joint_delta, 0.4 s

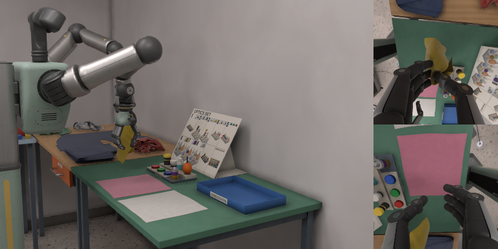R joints 119 34 -111 137 -70 13 10, 367 -133 174, 1 0 -100, -100 -1 -1, 33, tips 0 -26 145, 23 24 147, 0 25 147, -23 24 147. L joints 135 24 -119 115 -65 33 -3, 463 106 274, 1 0 -100, 100 0 1, 0, tips 0 4 142, 23 -14 147, 0 -13 148, -23 -14 146. Torso joints 717. Base. Camera -323 -1808 566, 50 85 -17, 86 -51 0

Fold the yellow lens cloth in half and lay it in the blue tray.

R499500499500500499500501t500500500i500499500m500501500r500499500 L457493482525534439526500t500496498i500500500m500509496r500500500 T501 B500500500
